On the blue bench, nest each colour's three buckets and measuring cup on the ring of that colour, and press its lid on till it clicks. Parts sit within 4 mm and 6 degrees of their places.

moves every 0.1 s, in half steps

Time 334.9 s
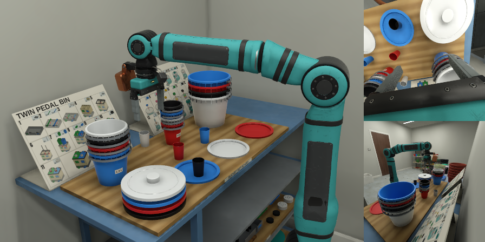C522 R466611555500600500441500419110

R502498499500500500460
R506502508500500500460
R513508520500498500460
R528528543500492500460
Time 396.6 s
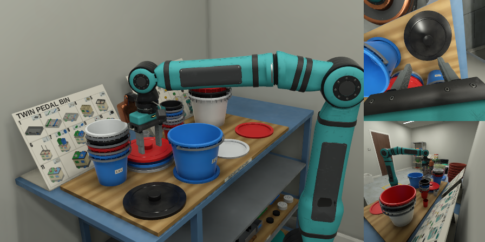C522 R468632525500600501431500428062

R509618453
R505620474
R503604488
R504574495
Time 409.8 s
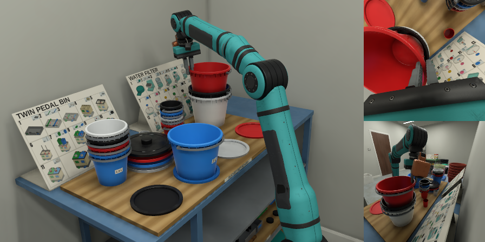C522 R502609675511599504407511466011

R512370503502526501500
R529390500502536501500
R562414492503552503500
R592434488504564501500
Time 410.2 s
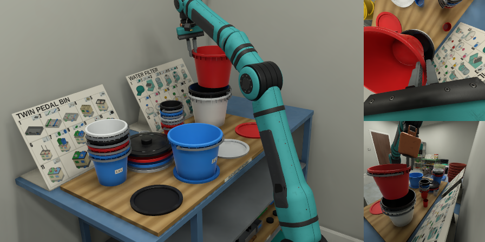C522 R508588676510599503401510491011

R619456481502574501500
R634476479500578500500
R643502477498578499500
R645524480498578499500
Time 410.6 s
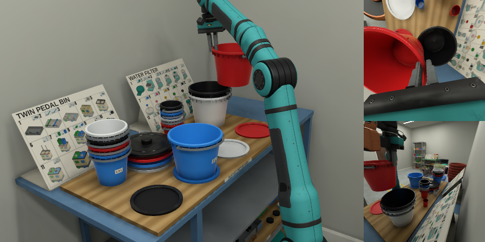C522 R532585673509600498408509538011

R637554486497576497500
R624580493495574496500
R608604501495570496500
R592620505497570497500
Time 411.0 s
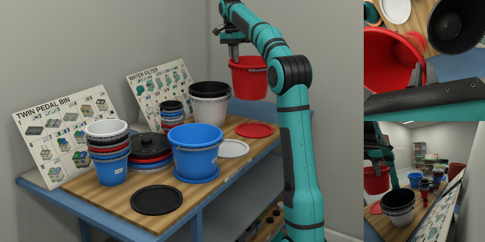C522 R553600673507599491434511575011

R576628509497568497500
R564630509499564498500
R545618508499550498500
R528600505501534498500
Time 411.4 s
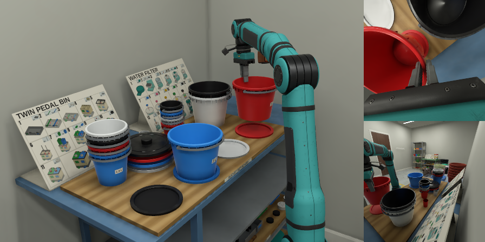C522 R563621675504599488463513592011

R514570502501518498500
R506546500
R503522497
hold
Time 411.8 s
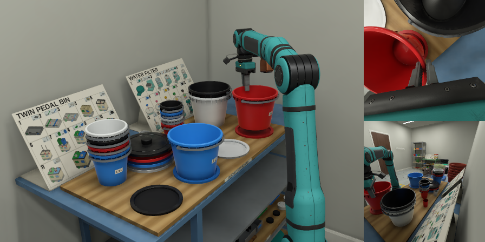C522 R565632675504599488471512595011

R501498496
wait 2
R500508500
R500520500
R500530500498500499500
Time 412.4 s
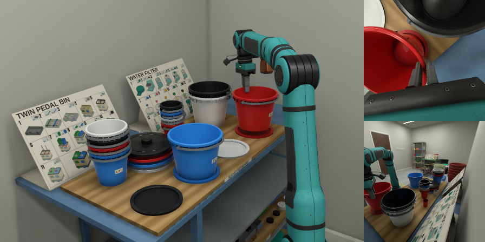C522 R565634675504599488471512595011

R501532498
R501526498
R501518498
hold
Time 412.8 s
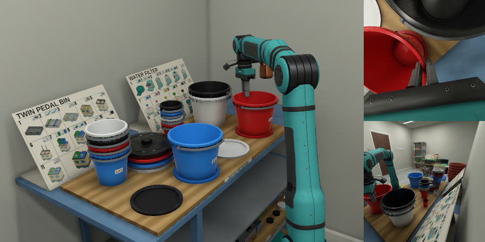C522 R565639676504599488471513595011

R501500496
hold
R501498496500500500519
hold
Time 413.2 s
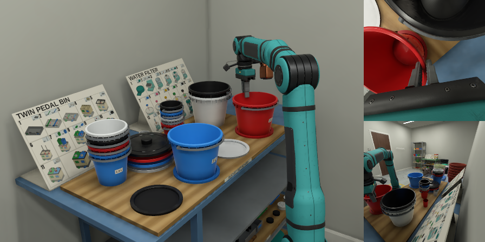C522 R565639676504599488471513595022

hold
hold
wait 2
R501480498
R499462498
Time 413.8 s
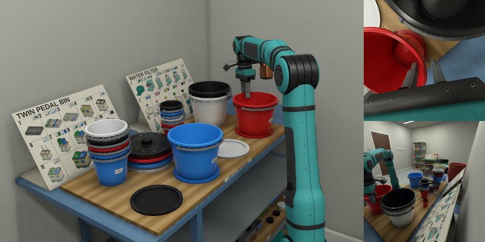C522 R565639676504599487471513595030

R492434498500496500500
R482416497500488500500
R455414498500468500500
R428426497501444502500
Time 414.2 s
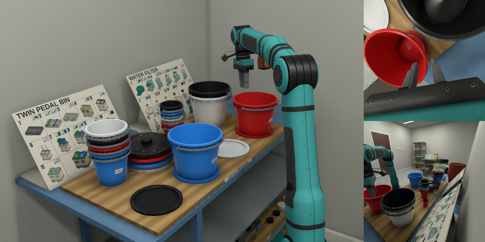C522 R562626676505599488464513592030

R403446498499424502500
R392462499499414502500
R386478500500410500500
R384486501502408501500
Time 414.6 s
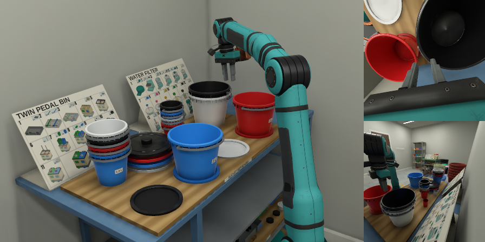C522 R544619676510599491424513564030

R382492501501408502500
R382496501501408502500
R382498501499410502500
R382498499499412502500
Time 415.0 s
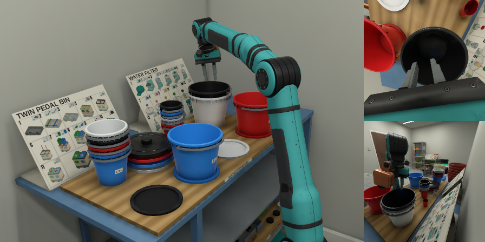C522 R522618676513599498402513513030

R390502499499426502500
R401504500501442502500
R426506498501466502500
R451506497499484502500
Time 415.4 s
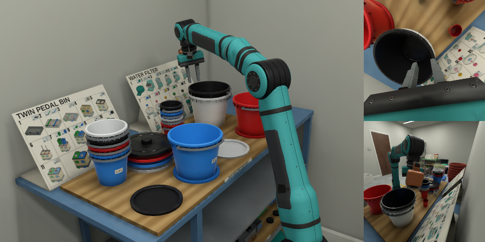C522 R504619676512599503404512474030

R476504498
hold
hold
R501496496502500501500
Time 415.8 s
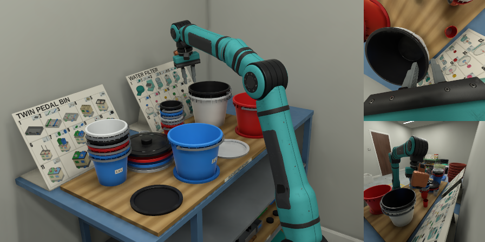C522 R501620676511599503405512472030

hold
hold
R501514496
R502532499500502500500
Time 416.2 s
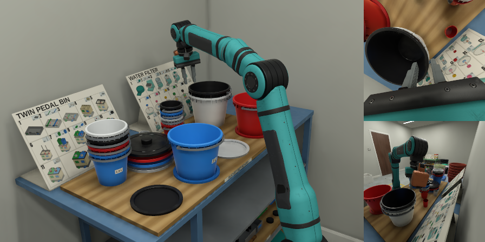C522 R501620676511599503405512472030

R502552499
R502558499
R501550496
R501534496
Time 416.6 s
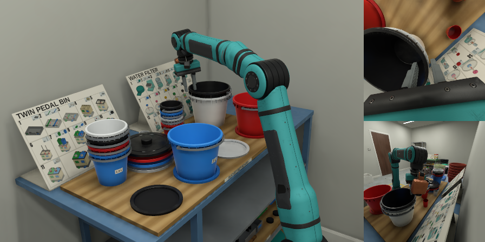C522 R502630676512599503405512473030

R499516496
R501506496500500500478
hold
R501496498500498500500
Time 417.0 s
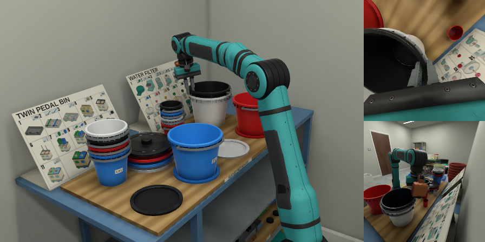C522 R502633676512599503405512473011

hold
hold
R501496498500500500496
R501496498500500500504
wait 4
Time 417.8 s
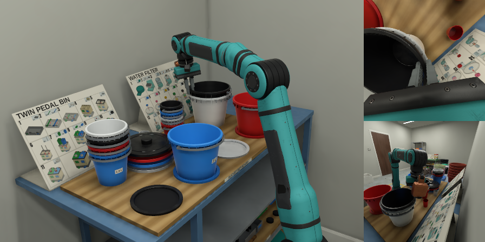C522 R502633676511599503405512472011

R501480496
R501460496
R501422496502500501500
R501390498
